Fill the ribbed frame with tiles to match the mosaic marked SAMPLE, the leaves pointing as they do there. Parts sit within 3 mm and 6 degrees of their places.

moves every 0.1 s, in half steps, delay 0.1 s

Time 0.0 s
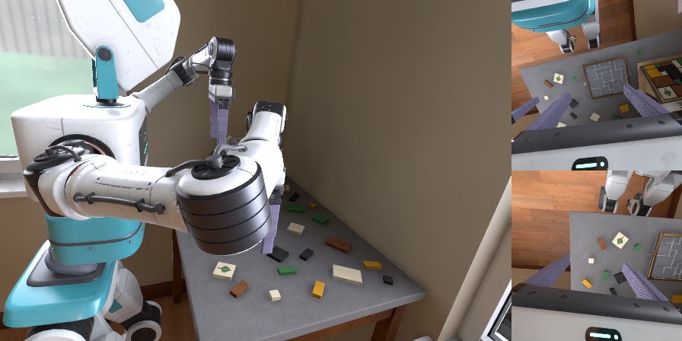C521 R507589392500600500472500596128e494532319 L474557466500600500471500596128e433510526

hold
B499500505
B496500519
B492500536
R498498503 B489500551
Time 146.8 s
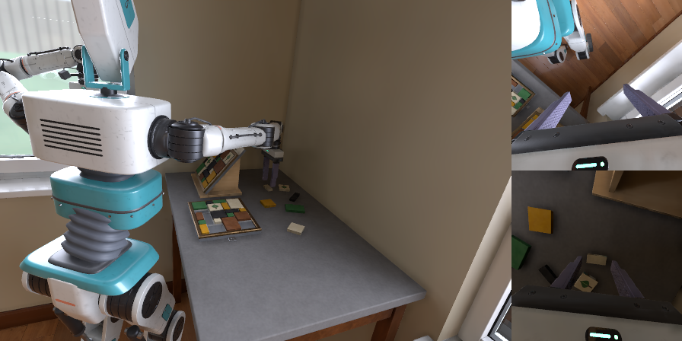C521 R526628561500600500457500590070e508553488 L354570508500600500403500523128e282526503

R498502500
R500512500
R500524500
R500524500
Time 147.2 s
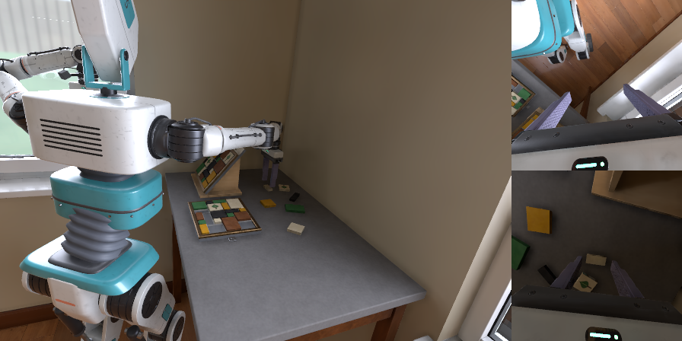C521 R526629561500600500457500590070e508554488 L354570508500600500403500523128e282526503

R500518500
R500510500
hold
hold
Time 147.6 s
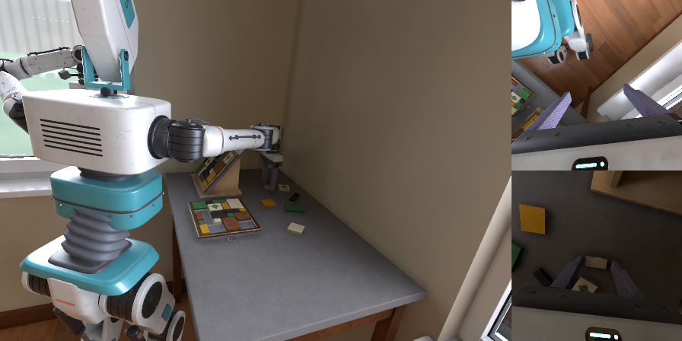C521 R526633561500600500457500590070e508556489 L354570508500600500403500523128e282526503

R500500500500500500472
hold
hold
hold
hold
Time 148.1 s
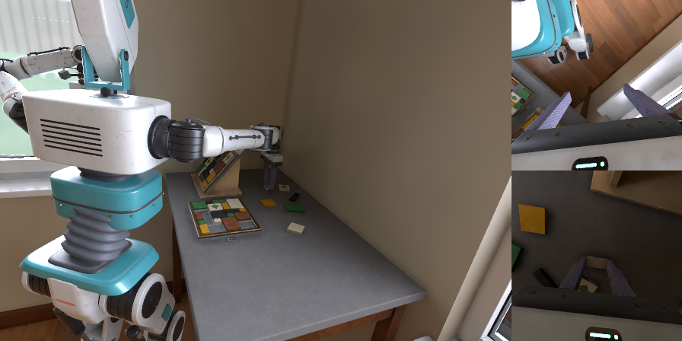C521 R526633561500600500457500590051e508556489 L354570508500600500403500523128e282526503

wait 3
R500474500 L522500507
R500442500 L549500519
R502414500 L581500530
R500400498 L606500539
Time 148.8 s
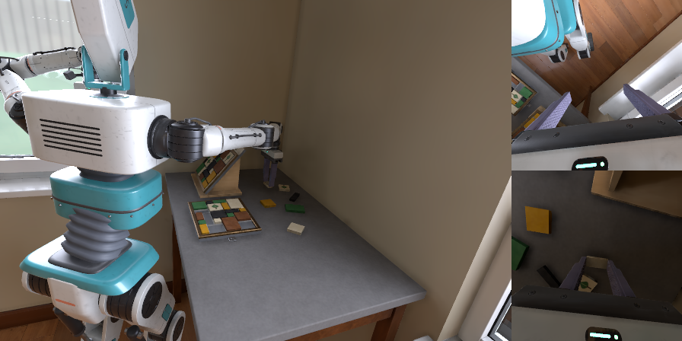C521 R526629561500600500457500590051e509553488 L357570510500600500403500523128e287523507

R500406498 L618500544
R500424500 L618500544e610468550
R498458500 L618500544e608472538
R498486500 L614498542
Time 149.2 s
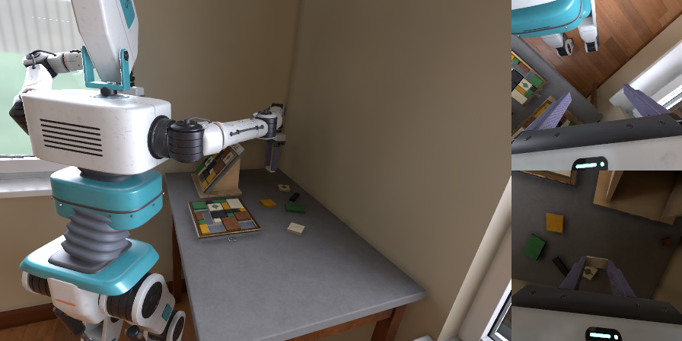C521 R526607561500600500457500590051e509544488 L383570520499600499403499523128e310515521

L592500533
L561500523
L527500513
L508500504
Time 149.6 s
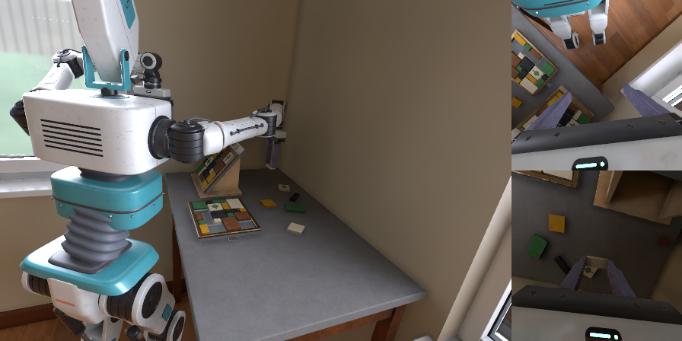C521 R526605561500600500457500590051e509543488 L403570527499600499403499523128e329513526

hold
hold
hold
B499500499
B498500490
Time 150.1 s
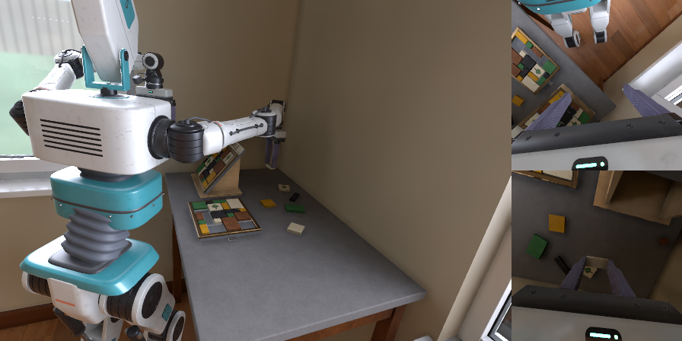C521 R526605561500600500457500590051e509543488 L404570527500600500403500523128e330513526

B496500474
R504500498 B493500457
R506500496 L504498498 B491501445
B490501439
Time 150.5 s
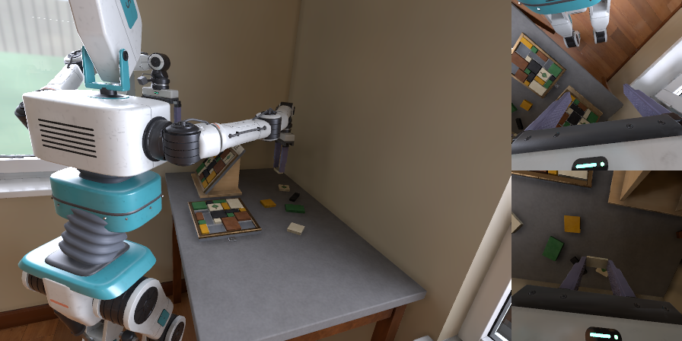C521 R534605549500600500464500593051e512543478 L411571525500600500405500531128e337513529

B490500441
B491500450
B494500464
R496500503 B497500481
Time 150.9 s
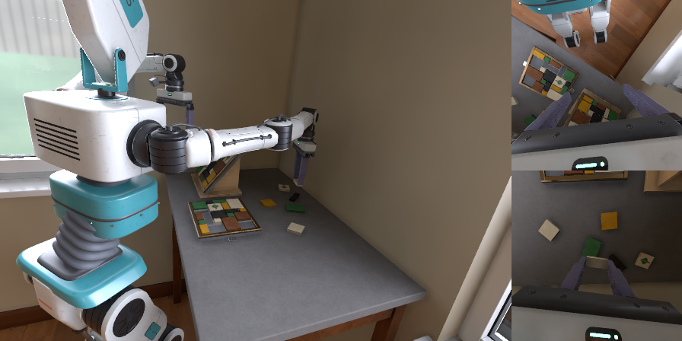C521 R553605516500600500483500598051e518543452 L427570515500600500412500548128e354513534

L497502503 B501500491
R497500503 B505500487
R500500502 B509500473
R504502499 L504500499 B513500458
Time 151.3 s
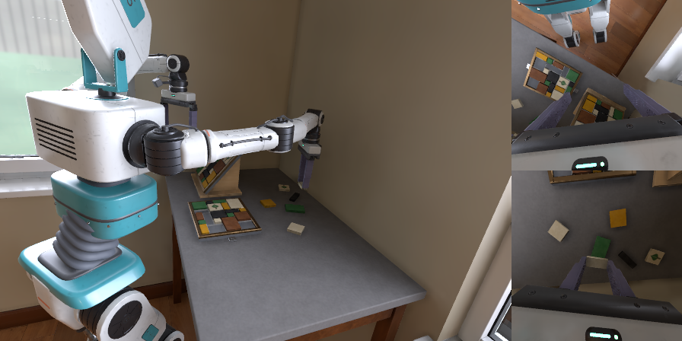C521 R556605511500600500486500599051e519543446 L430570515500600500414500551128e359513536

R503502497 B516499446
R501502497 B519499438
R501500497 L502500499 B521499432
B521499429
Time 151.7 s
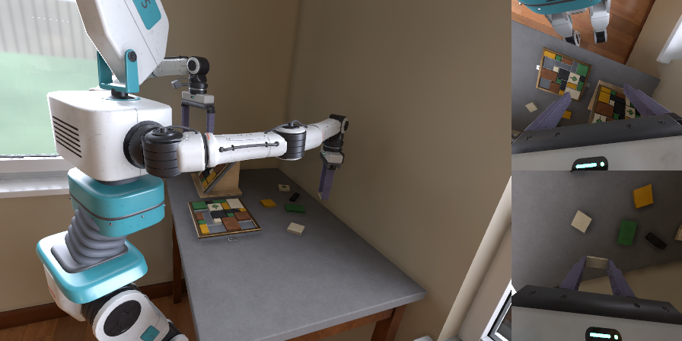C521 R574605486500600500505500600051e525543431 L451570513500600500425500566128e381513546

B521498429
B521498431
B520499436
B517499445
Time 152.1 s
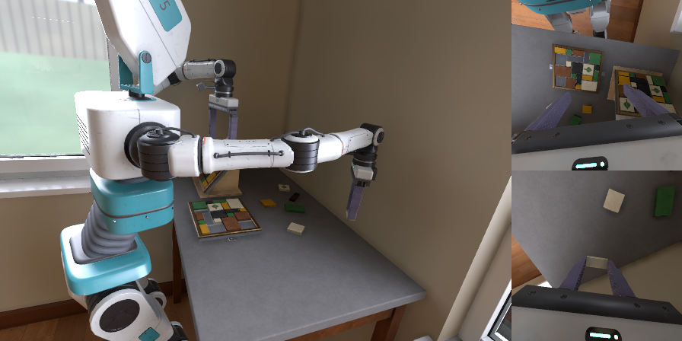C521 R589605453500600500526500597051e529543410 L475570506500600500441500581128e413513553

B513499456
B509500468
R499498501 B505500482
R499498504 L497500503
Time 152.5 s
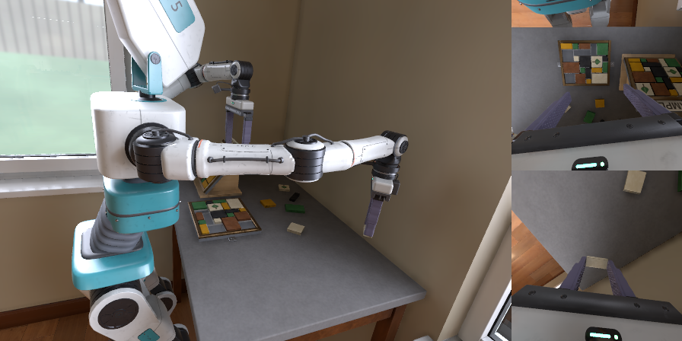C521 R594606433500600500538500592051e529543397 L487570500500600500452500588128e435513554

L497500503
hold
R500500500
hold
